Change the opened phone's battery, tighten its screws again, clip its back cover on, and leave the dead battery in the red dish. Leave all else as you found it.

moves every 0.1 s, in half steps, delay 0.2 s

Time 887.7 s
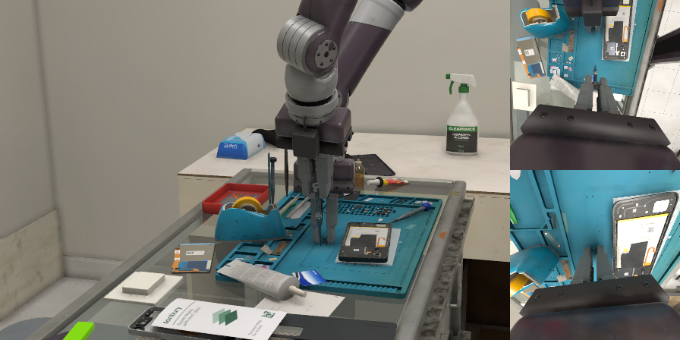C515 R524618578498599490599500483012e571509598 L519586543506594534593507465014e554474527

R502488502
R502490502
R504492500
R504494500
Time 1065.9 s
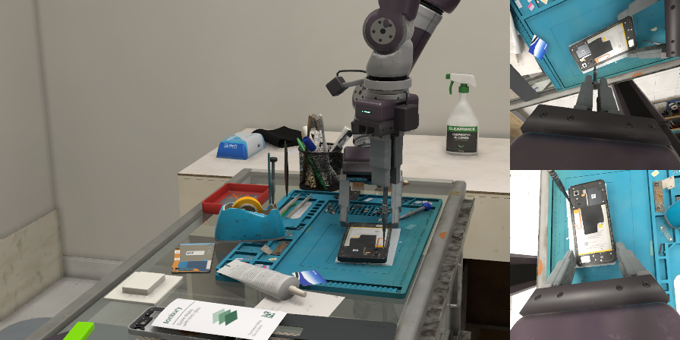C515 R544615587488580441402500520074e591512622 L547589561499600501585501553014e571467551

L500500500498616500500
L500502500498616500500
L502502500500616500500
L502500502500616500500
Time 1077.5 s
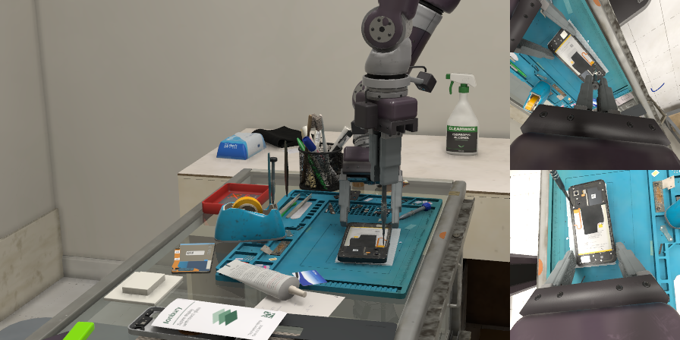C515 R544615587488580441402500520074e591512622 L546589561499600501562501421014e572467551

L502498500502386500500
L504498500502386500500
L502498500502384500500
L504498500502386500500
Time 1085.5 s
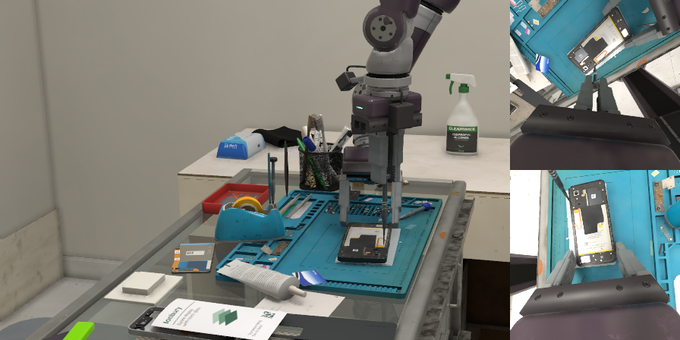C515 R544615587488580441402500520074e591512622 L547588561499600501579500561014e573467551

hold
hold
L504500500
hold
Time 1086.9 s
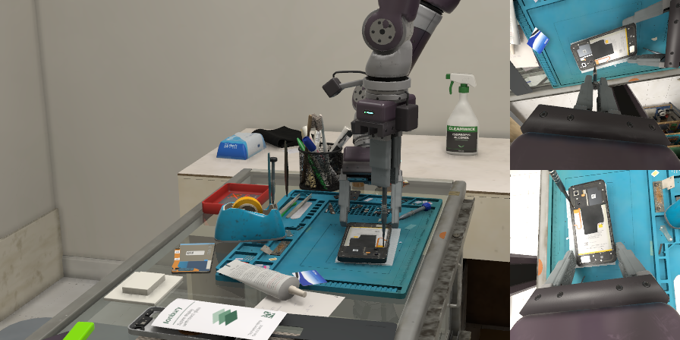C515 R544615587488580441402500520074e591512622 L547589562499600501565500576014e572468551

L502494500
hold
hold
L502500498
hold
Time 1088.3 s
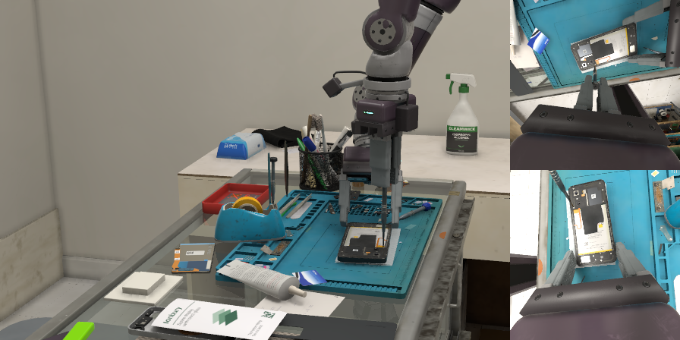C515 R544615587488580441402500520074e591512622 L547590561499600501571500570014e572468551

L502504500498588500500
L504504500500588500500
L504504500500588502500
L504504498500588500500
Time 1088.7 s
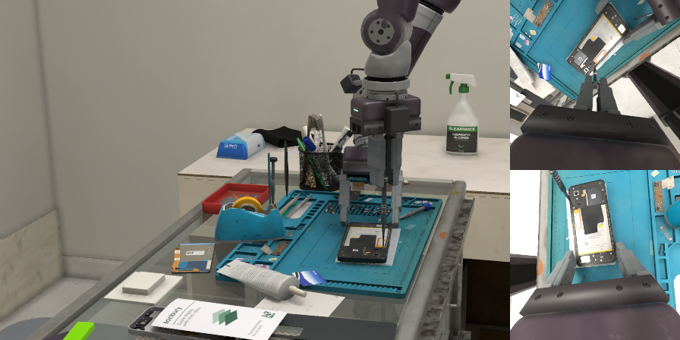C515 R544615587488580441402500520074e591512622 L547590562499600500599501516014e572468551

L502504500498584500500
L502504500498572500500
L502504500500560500500
L502504498500554500500
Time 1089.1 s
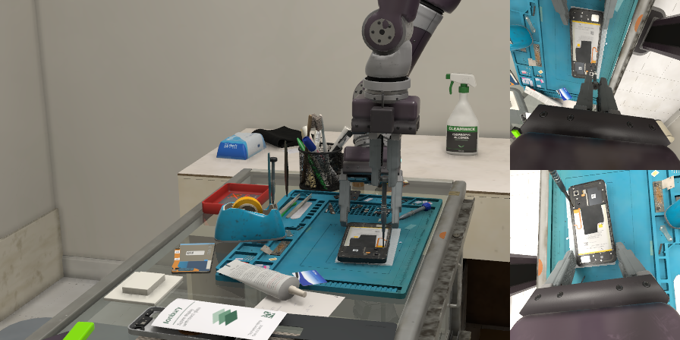C515 R544615587488580441402500520074e591512622 L547590562499600500591501459014e572468551

L502504498500554500500
L504504498498552502500
L504504500498552502500
L504502500500552500500
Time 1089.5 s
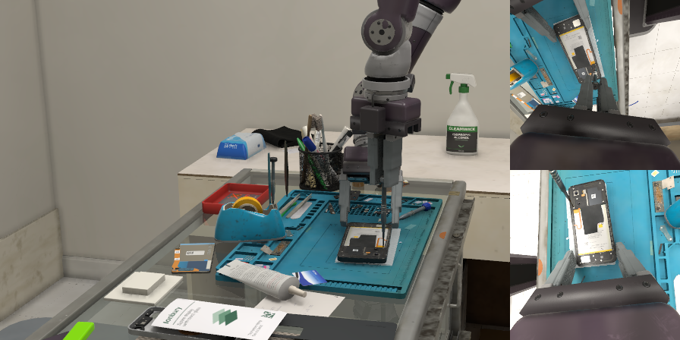C515 R544615587488580441402500520074e591512622 L547590562499600501569501428014e572468551

L502502500500554500500
L502504498500554500500
L502504500498552500500
L502504500498552500500
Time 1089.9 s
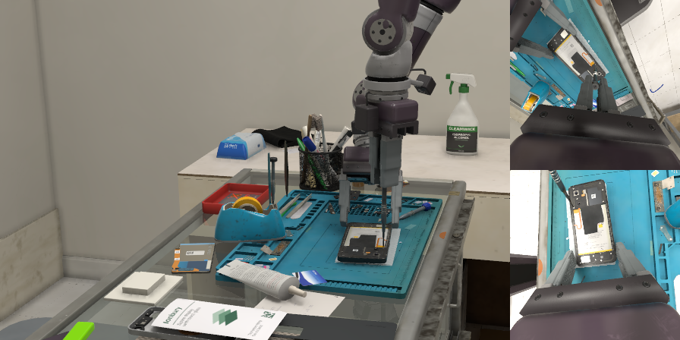C515 R544615587488580441402500520074e591512622 L547590562499600501538501407014e572468551

L502504500498552500500
L504504498500552500500
L504504498500552502500
L504504498500552502500
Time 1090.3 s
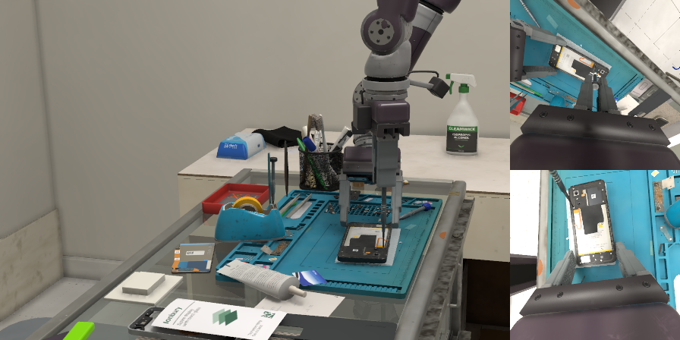C515 R544615587488580441402500520074e591512622 L547590562499600500501500400014e572468551

L502504500498552500500
L502504500498554500500
L502504500498552500500
L504504498500552500500
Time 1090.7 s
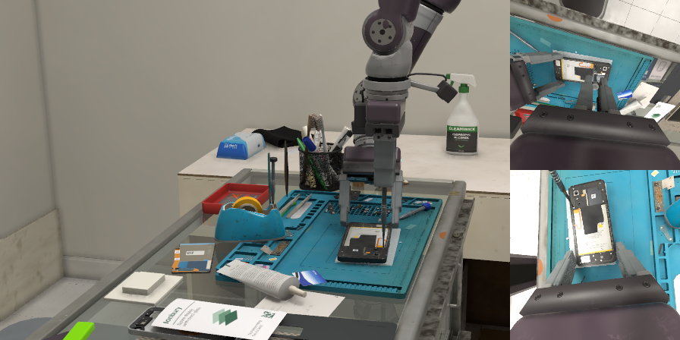C515 R544615587488580441402500520074e591512622 L547590562499600500465500406014e572468551

L504504498500552500500
L504504498500554500500
L502504500498552500500
L502504500498552500500
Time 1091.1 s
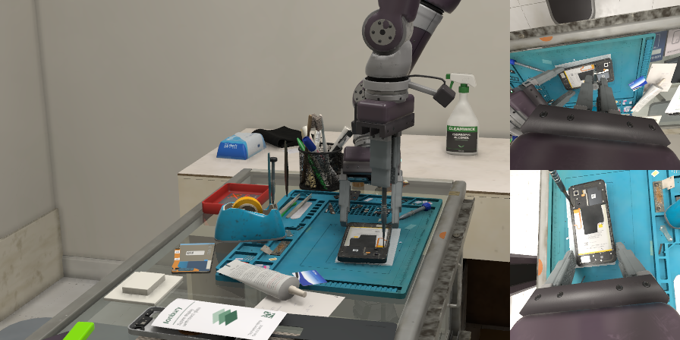C515 R544615587488580441402500520074e591512622 L547590562499600501433500426014e572468551

L504504498498552502500
L504504498500554502500
L504502498500550500500
L502502500498538500500
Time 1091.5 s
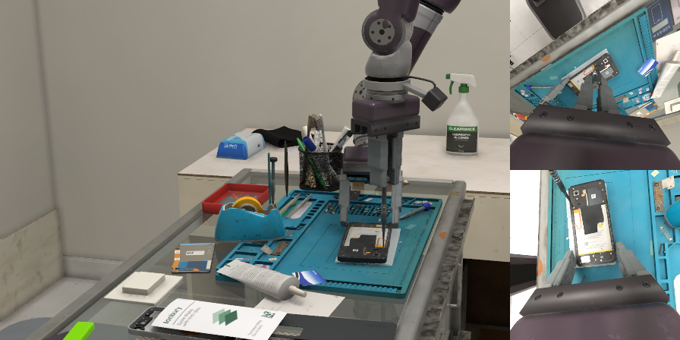C515 R544615587488580441402500520074e591512622 L547590562499600501410499456014e572468551

L502504500498526500500
L502504500500520500500
L502498500500500500500
hold
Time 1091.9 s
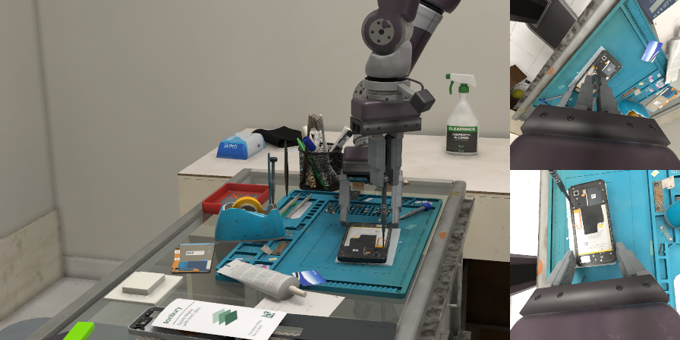C515 R544615587488580441402500520074e591512622 L547590562499600501403499476014e572468551

hold
hold
hold
R502498500500500500520 L504488500
L504480500
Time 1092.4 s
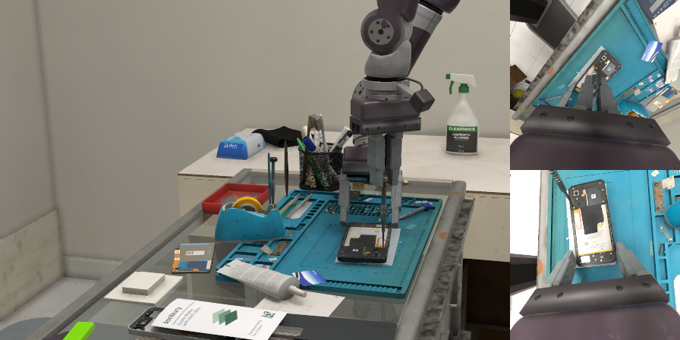C515 R544615587488580441402500520074e591512622 L546590562499600500404499473014e572468551

L502484500
hold
hold
hold
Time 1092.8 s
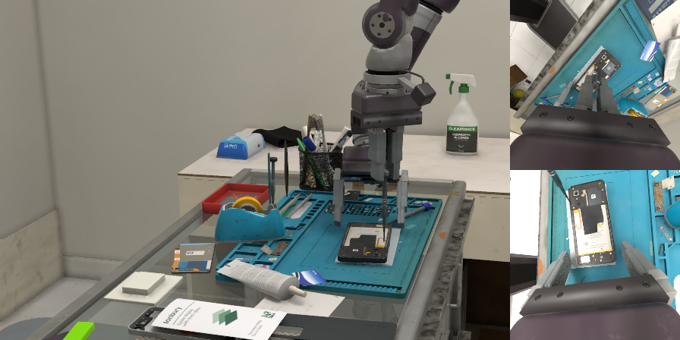C515 R544614587488580441402501520094e591512622 L547587562499600500404499473014e574466551

hold
hold
hold
R502490500e500492500 L504490500e500492500
R502476500e500478500 L502476500e500478500
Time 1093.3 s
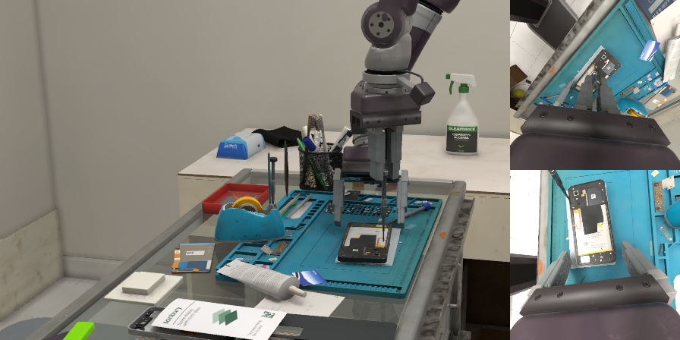C515 R544615587488580441402501520094e591512622 L547587562499600500404499473014e574466551

R502470500e500472500 L502470500e498472500
R504476500e500478500 L502476500e498478502
hold
hold
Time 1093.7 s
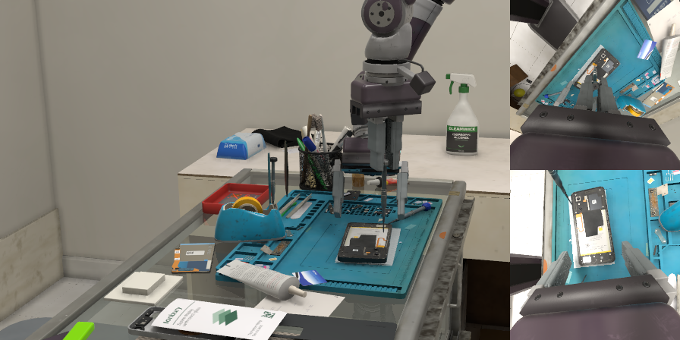C515 R544610587488580441402500520094e591508622 L547582562499600500404499473014e574462551

hold
hold
hold
L489496509500486500500
L474494519500470500500
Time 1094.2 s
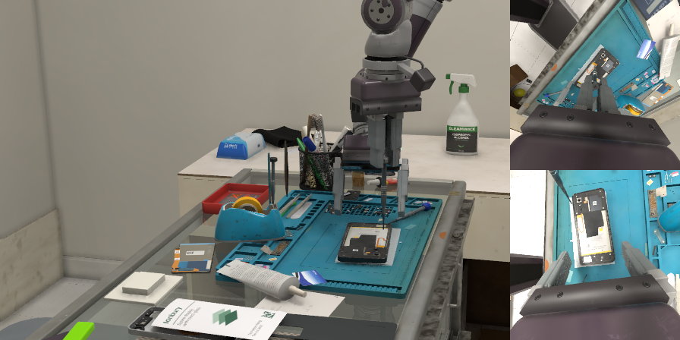C515 R544610587488580441402501520094e591507622 L546582562499600500404499473014e574461551

L465494530500442500500
L462496540502416502500
L461496544502402504500
R502496500 L463498546502398502500
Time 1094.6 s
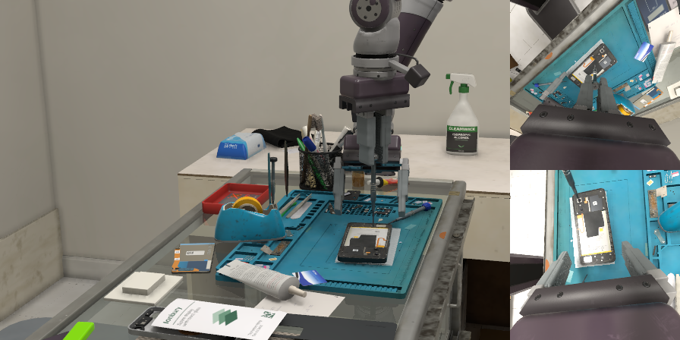C515 R544610587488580441402501520094e591507622 L541581566499600500416499445014e571463554

R505480509 L461498544504398502500
R506462519 L461496544504398502500
R510452537 L461496544504400502500
R514450558 L461496548504398504500
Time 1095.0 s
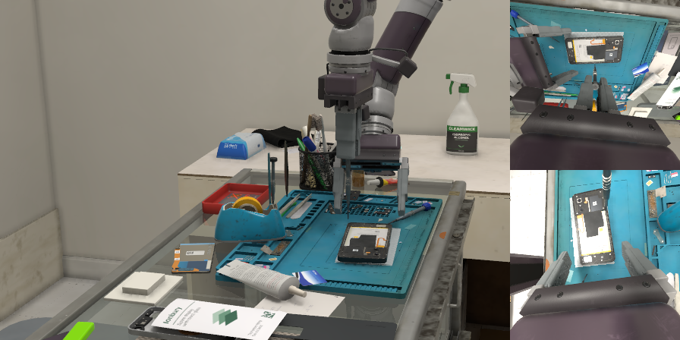C515 R544607588488580441402500520094e592504623 L532581576498600499475499403014e568467559

R518458578500500500500 L462498556504398504500
R521468587 L461500566504398504500
R517478572 L463502585504406502500
R511486547 L465504599504416502500
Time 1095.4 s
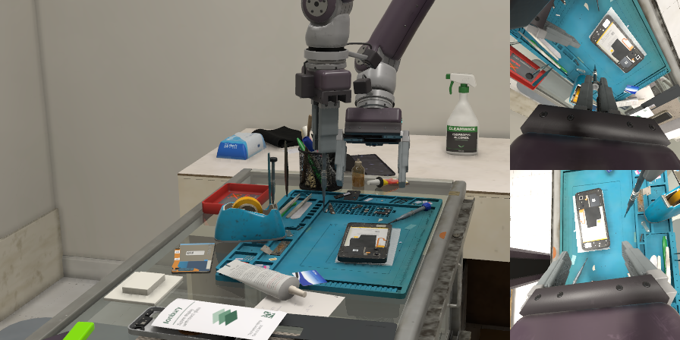C515 R547598601487580441402500521094e596496631 L523581587497600499547500412014e564473565

R508494523 L469504607504426502500
L473506602504440502500
L471506581504458502500
R502498498 L466508557504474502500
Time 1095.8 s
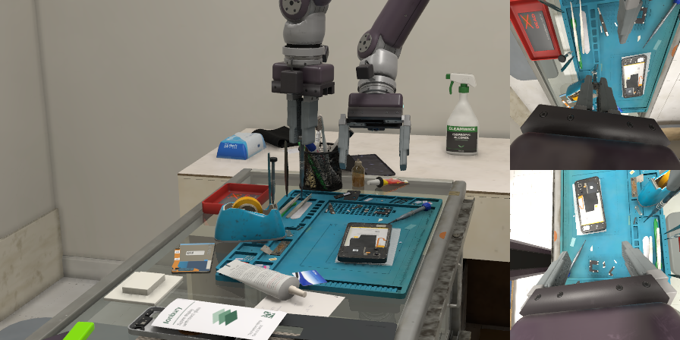C515 R549596610487580441402500521094e597495634 L516582607497600498588501452014e561484576

L462510534504488502500
L462514518
L473514507
R502498498 L488514501
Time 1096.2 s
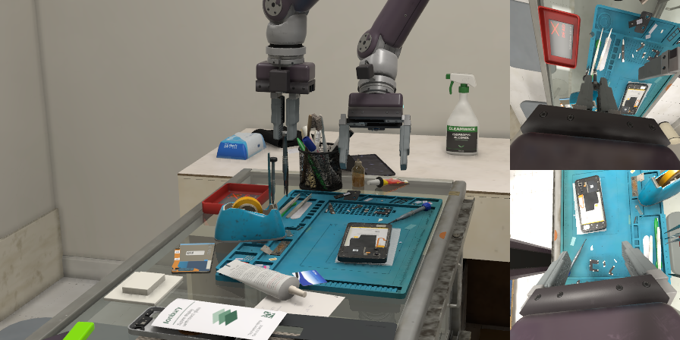C515 R549596610488580441402500521094e597495634 L509584619497600498595502468014e557495581

Re500502500 L500508498e494506503
L504502498500500500500
L502498498
hold
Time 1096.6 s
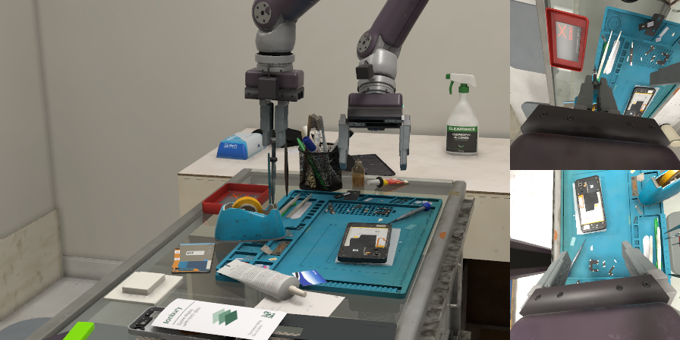C515 R549596610488580441402500520094e597495634 L506587620497600499594503467014e556497582

hold
hold
hold
hold
